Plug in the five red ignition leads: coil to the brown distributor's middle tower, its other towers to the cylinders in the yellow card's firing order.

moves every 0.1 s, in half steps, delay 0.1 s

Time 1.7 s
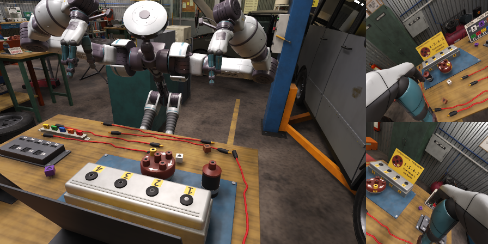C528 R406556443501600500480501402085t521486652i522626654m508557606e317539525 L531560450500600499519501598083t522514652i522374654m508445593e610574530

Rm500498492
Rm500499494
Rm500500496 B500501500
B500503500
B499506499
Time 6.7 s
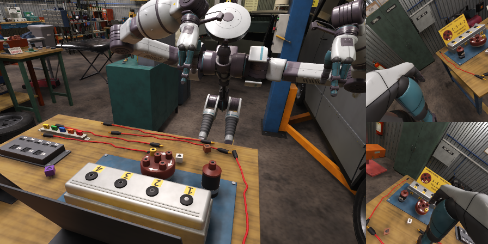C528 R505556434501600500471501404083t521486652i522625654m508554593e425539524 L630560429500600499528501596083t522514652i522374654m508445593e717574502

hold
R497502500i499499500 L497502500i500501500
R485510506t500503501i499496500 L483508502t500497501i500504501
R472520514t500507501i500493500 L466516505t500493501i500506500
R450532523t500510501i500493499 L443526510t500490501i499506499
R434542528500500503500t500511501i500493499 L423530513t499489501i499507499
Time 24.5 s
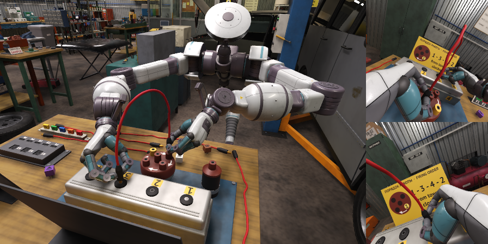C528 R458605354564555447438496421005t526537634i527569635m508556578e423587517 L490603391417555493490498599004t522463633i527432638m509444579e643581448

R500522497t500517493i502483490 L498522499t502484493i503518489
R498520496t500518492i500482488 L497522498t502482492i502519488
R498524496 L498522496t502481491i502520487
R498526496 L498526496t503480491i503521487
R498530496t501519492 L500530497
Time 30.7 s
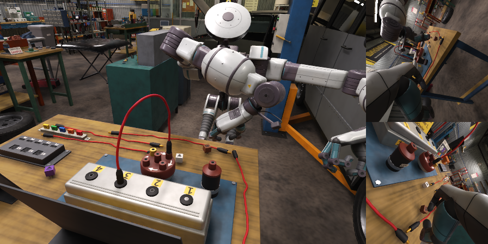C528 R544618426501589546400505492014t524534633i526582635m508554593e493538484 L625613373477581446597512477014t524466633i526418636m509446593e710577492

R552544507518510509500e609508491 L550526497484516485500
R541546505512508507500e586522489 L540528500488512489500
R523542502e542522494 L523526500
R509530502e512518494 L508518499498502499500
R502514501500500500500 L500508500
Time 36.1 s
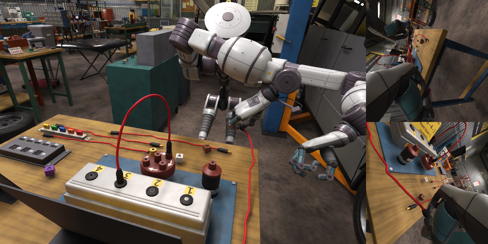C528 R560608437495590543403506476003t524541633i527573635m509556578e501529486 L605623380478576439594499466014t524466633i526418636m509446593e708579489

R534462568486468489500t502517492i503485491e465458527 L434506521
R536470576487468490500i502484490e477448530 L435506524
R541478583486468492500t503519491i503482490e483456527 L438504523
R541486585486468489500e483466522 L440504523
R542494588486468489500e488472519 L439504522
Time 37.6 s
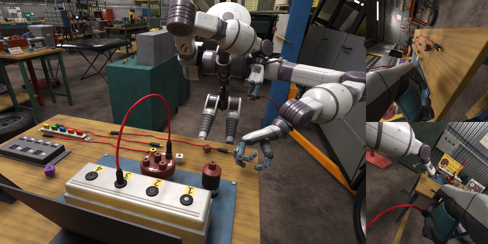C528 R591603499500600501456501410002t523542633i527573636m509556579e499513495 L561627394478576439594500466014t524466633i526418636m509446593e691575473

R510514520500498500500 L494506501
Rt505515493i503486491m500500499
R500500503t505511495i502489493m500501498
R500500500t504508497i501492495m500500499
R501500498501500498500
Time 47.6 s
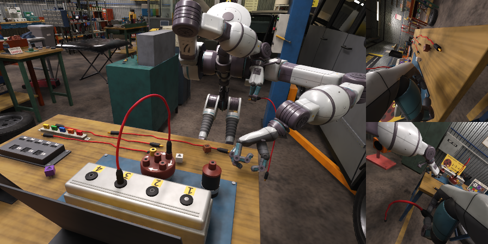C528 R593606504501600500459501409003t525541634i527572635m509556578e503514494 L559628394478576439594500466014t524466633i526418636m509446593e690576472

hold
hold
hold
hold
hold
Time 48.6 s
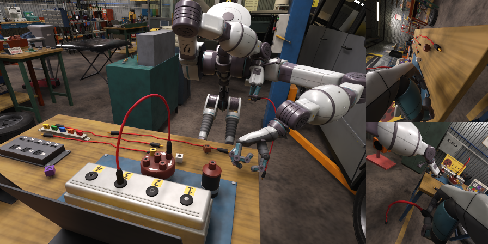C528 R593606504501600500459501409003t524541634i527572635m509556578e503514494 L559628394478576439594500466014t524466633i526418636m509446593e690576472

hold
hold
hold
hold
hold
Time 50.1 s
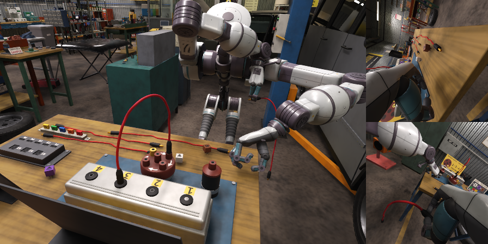C528 R593606504501600500459501409003t524541634i527572635m509556578e503514494 L559628394478576439594500466014t524466633i526418636m509446593e690576472

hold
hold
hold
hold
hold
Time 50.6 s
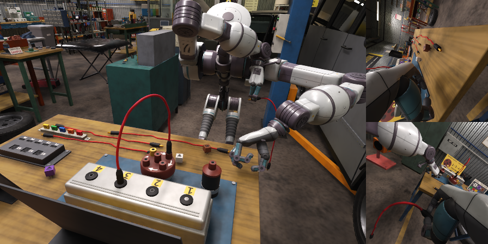C528 R593606504501600500459501409003t524541634i527572635m509556578e503514494 L559628394478576439594500466014t524466633i526418636m509446593e690576472

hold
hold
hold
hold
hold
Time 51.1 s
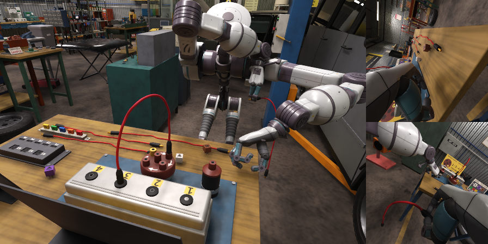C528 R593606504501600500459501409003t524541634i527572635m509556578e503514494 L559628394478576439594500466014t524466633i526418636m509446593e690576472

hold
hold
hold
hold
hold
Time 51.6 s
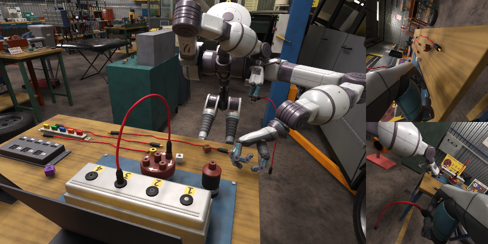C528 R593606504501600500459501409003t524541634i527572635m509556578e503514494 L559628394478576439594500466014t524466633i526418636m509446593e690576472

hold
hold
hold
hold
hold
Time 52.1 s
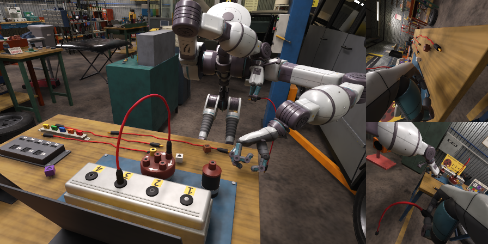C528 R593606504501600500459501409003t524541634i527572635m509556578e503514494 L559628394478576439594500466014t524466633i526418636m509446593e690576472

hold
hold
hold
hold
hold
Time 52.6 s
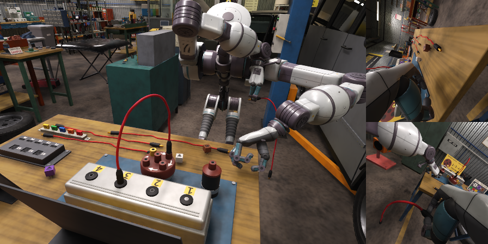C528 R593606504501600500459501409003t524541634i527572635m509556578e503514494 L559628394478576439594500466014t524466633i526418636m509446593e690576472

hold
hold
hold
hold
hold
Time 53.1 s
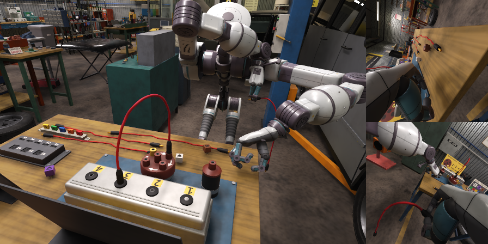C528 R593606504501600500459501409003t524541634i527572635m509556578e503514494 L559628394478576439594500466014t524466633i526418636m509446593e690576472

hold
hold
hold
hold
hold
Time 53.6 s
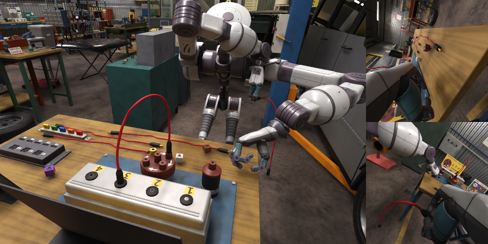C528 R593606504501600500459501409003t524541634i527572635m509556578e503514494 L559628394478576439594500466014t524466633i526418636m509446593e690576472

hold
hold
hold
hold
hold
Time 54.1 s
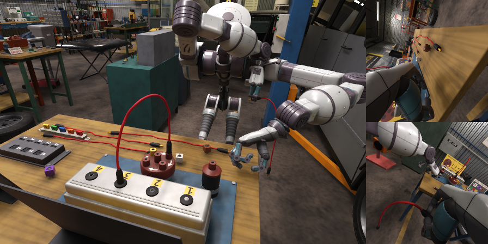C528 R593606504501600500459501409003t524541634i527572635m509556578e503514494 L559628394478576439594500466014t524466633i526418636m509446593e690576472

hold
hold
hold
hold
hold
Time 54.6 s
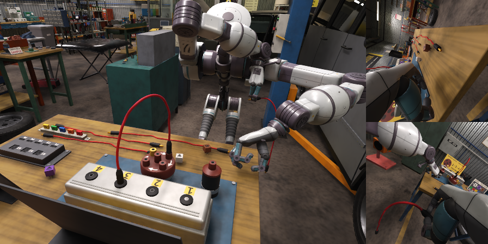C528 R593606504501600500459501409003t524541634i527572635m509556578e503514494 L559628394478576439594500466014t524466633i526418636m509446593e690576472

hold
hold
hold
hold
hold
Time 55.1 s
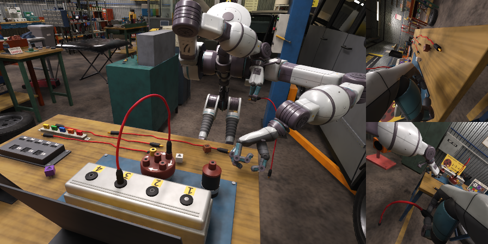C528 R593606504501600500459501409003t524541634i527572635m509556578e503514494 L559628394478576439594500466014t524466633i526418636m509446593e690576472

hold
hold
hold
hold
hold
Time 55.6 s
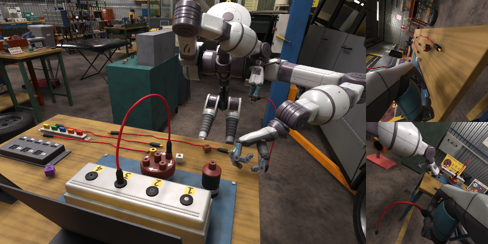C528 R593606504501600500459501409003t524541634i527572635m509556578e503514494 L559628394478576439594500466014t524466633i526418636m509446593e690576472

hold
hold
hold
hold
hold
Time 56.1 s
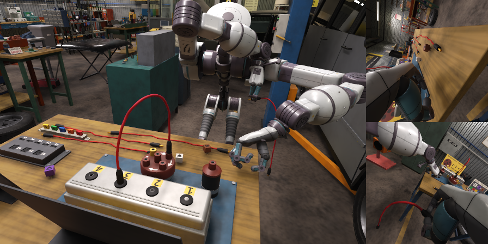C528 R593606504501600500459501409003t524541634i527572635m509556578e503514494 L559628394478576439594500466014t524466633i526418636m509446593e690576472

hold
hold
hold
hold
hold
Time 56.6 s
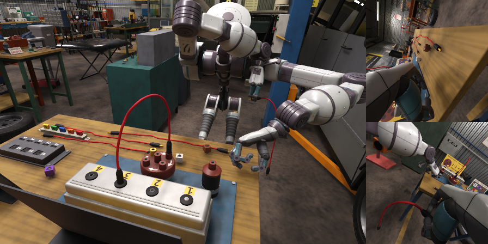C528 R593606504501600500459501409003t524541634i527572635m509556578e503514494 L559628394478576439594500466014t524466633i526418636m509446593e690576472

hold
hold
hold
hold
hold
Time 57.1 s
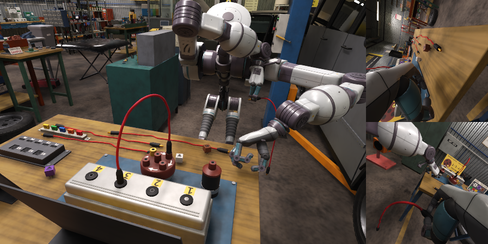C528 R593606504501600500459501409003t524541634i527572635m509556578e503514494 L559628394478576439594500466014t524466633i526418636m509446593e690576472

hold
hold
R494484501
R490464500498500499500
R481444498498500496500
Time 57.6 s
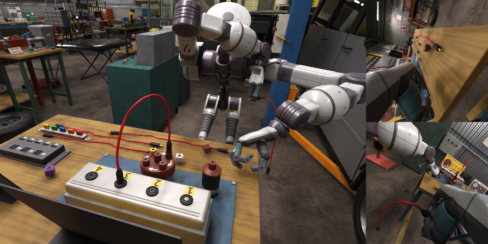C528 R593605504501600500459501409003t524541634i527572635m509556578e503513494 L559628394478576439594500466014t524466633i526418636m509446593e690576472

R475432497498500496500
R466420495498500493500
R460412493498500493500t501509497i502490495
R450410490498500493500t501511496i502489494e408478544
R443412490496500492500t502513495i503487493e401484549
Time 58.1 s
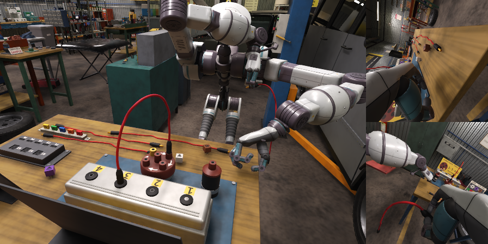C528 R586587503506600498459500409003t524541634i527572635m509556578e487508501 L559628394478576439594500466014t524466633i526418636m509446593e690576472

R434414488497498490500t502515493i503485491e392496552
R428418486497498490500t502517492i503484490
R419422482496500489500t502518492i503482489
R414426481496500489500
R413426480496498489500
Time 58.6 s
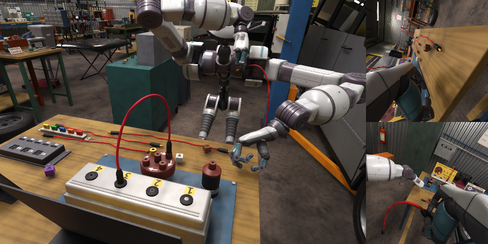C528 R569564499514599495460501408003t524541634i527573635m509556578e459508514 L559628394478576439594500466014t524466633i526418636m509446593e690576472

R412428477494498488500
R413428476495500486500
R415430474495500486500e413538567
R416428472494498488500
R419428472494498488500
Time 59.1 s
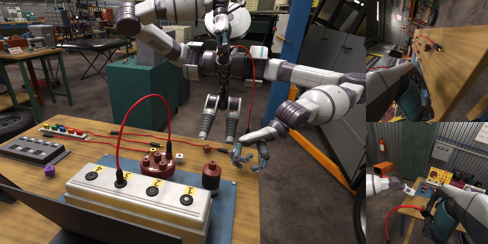C528 R546545493526596491461502408001t523543633i530573636m509556578e431518531 L559628394478576439594500466014t524466633i526418636m509446593e690576472

R420430470494500488500t504513494i500484490
R421430466496500489500
R422432464496500489500t505511495i500486491
R423436466496500489500t504508497i500489493m500500499
R425448464496500489500i501490494e470526537
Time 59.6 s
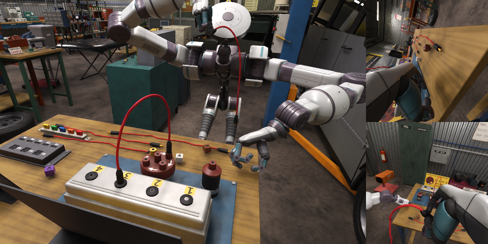C528 R525526485536592487463502407002t524542633i528573635m509556578e417528544 L559628394478576439594500466014t524466633i526418636m509446593e690576472

R426460462494500491500
R427476461496500492500t502511496i502489494m500500501
R428488459496500492500t502509497i502490495
R431498456498500493500t501508497i502491495
R431500456496500495500t501509496
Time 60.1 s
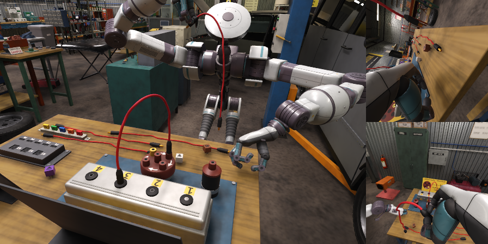C528 R506517474543589485463502407003t525541634i527572635m509556578e410536551 L559628394478576439594500466014t524466633i526418636m509446593e690576472

R432500454t501511495i502489493e485524516
R433502455497500498500t502513494i502487492e486524515
R436504455498500499500t502515493i503485491e489520512
R439508455t502516492i503484490
R445516457t503518491i504482489
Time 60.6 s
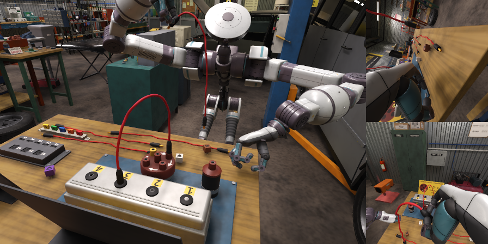C528 R489517462546587484464501407003t525541634i527572635m509556579e406543555 L559628394478576439594500466014t524466633i526418636m509446593e690576472

R451522461
R456528465
R461530469
R469534472
R475534477t502517492i503484490
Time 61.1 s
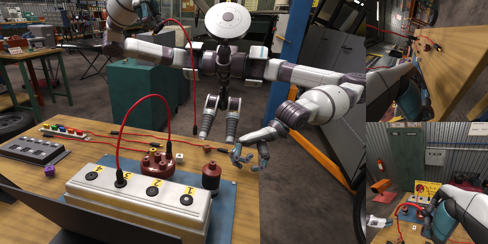C528 R476523452546587484464501407003t525541634i527572635m509556579e404549555 L559628394478576439594500466014t524466633i526418636m509446593e690576472

R480534483t502512495i503487493m500500499
R484534488t501508497i502491495e492514514
R489534492
R490534497
R486534502
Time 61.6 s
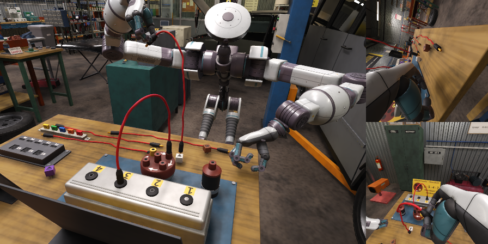C528 R471532448546587483464501407003t525541634i527572635m509556578e402554557 L559628394478576439594500466014t524466633i526418636m509446593e690576472

R480534507500500503500
R472534511502500504500
R464532515 L499498502
R460532517500500503500 L490486507501496498500
R457534518502500504500 L477474518501492498500
